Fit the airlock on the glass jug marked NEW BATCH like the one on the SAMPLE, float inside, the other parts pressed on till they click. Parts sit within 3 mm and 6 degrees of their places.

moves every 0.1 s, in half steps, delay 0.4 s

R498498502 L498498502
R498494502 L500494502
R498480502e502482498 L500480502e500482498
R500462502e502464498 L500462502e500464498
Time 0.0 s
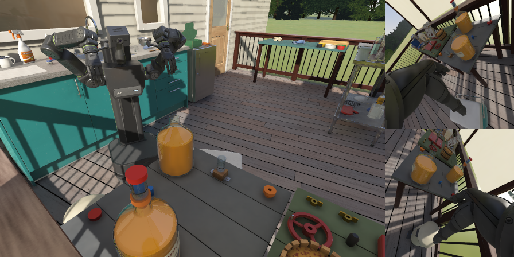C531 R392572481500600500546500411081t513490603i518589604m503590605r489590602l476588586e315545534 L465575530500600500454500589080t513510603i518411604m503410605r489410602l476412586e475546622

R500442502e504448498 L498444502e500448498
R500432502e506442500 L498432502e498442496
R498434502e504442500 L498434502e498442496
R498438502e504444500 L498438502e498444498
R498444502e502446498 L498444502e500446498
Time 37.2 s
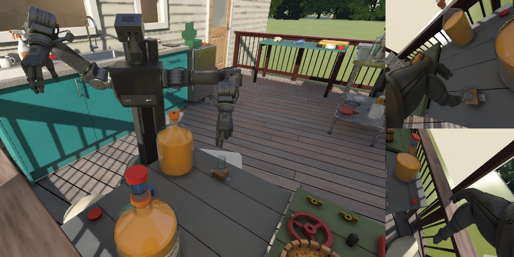C531 R385554405500600500503500400081t513489603i520589604m505590605r492534556l482532551e337527485 L531618414499600501512500599049t513492604i520430605m505430605r491466556l482466549e553578509

L500502500500498500500
hold
L498498502
L496500502
L488512502
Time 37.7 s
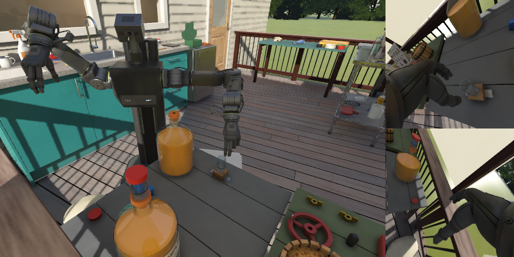C531 R385554405500600500503500400081t513489603i520589604m505590605r492534556l482532551e337527485 L536624412500600500506500600049t513492604i520430605m505430605r491466556l482466549e553579509

L480528500
L476544500
L478552500t500496500i500503500m500503500l501501501
L484554500t500494500i500505500m500505500
L490548500i500505500m500505500
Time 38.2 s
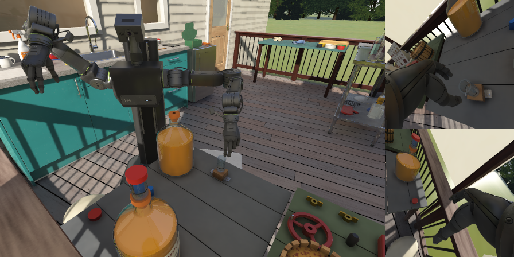C531 R385554405500600500503500400081t513489603i520589604m505590605r492534556l482532551e337527485 L535626412500600500506500600049t513492604i520430605m505430605r491466556l482466549e553580509

L494532500t500495500i500505500m500505500
Lt500496500i500505500m500505500
Lt500496500i500505500m500505500
Lt500496500i500505500m500505500
Lt500501500i500505500m500501500
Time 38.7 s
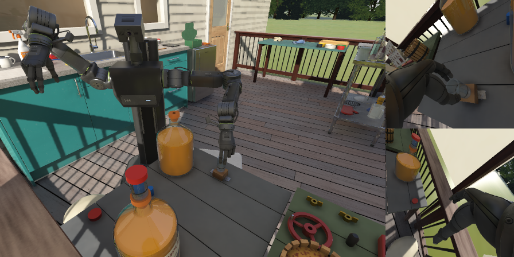C531 R385554405500600500503500400081t513489603i520589604m505590605r492534556l482532551e337527485 L532636412500600500506500600038t513486604i520435605m505435605r491466556l482467550e552581507

Lt500495499i500501499m500502499
Lt501489498i500503499m500504498r500500498l500500498
Lt501483497i499505499m500506498
L498486502i499506499r500500497
L498464502i499508499m500508498l501500498
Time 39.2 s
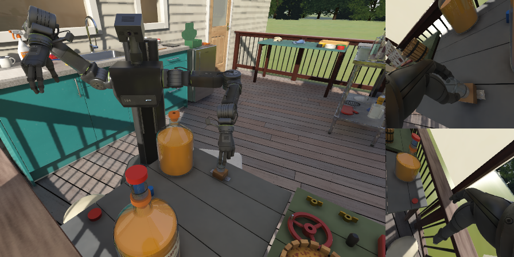C531 R385554405500600500503500400081t513489603i520589604m505590605r492534556l482532551e337527485 L532637412500600500506500600033t513486604i520440605m505440605r491466556l482467550e552581507

L498438502500502500500r500500498e500484506
L498416502500504500500r500500498l501500498e500480506
L496398504500508498500r500500498l500500498e498476500
L494382504500514498500
L488368506500520500500t501485497r500500498l500500498
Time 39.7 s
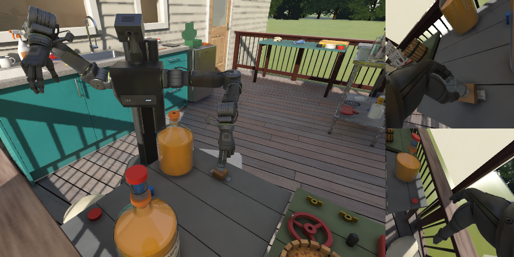C531 R385554405500600500503500400081t513489603i520589604m505590605r492534556l482532551e337527485 L532632412500600500506500600030t513483604i520440605m505440605r492467553l483467547e552580507

L480362508500524500500
L470360512500524500500
L462362514500524500500r500499498l500499499
L448366517500524500500e484452474
L438370521500524500500e482448476
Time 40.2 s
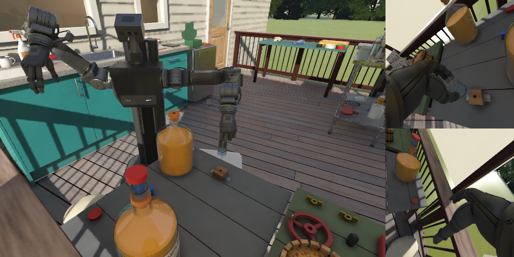C531 R385554405500600500503500400081t513489603i520589604m505590605r492534556l482532551e337527485 L530606412500600500518500598030t513483604i520440605m506440605r492467550l482467544e552576507

L424380527500524500500e480444476
L412390531500524500500e476436480
L400404535500524500500e474430488
L390416537500524500500e470424494
L384432541500524500500e470432494
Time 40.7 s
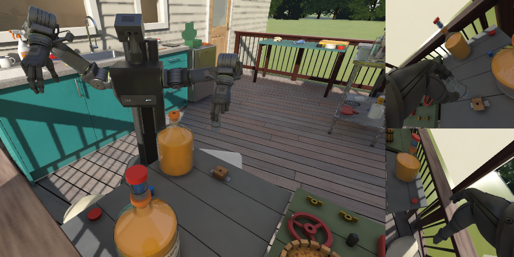C531 R385554405500600500503500400081t513489603i520589604m505590605r492534556l482532551e337527485 L520582416500600500532500595030t513483604i520440605m506440605r492466548l482466544e549566503

L380448541502524500500e470444490
L390464539502520500500e476460488
L410480531500516502500e480472488
L438490521500512502500
L466496514
